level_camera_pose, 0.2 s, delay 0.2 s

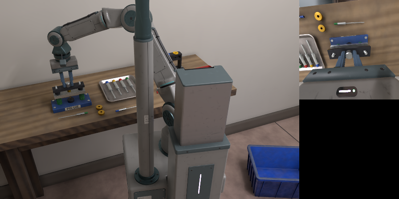R -376 692 1172, 1 100 0, -93 1 -36, 23. Base. Camera 808, -1 56 83, 100 1 0
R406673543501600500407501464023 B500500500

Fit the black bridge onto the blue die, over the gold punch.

R406673543501600500407500464044
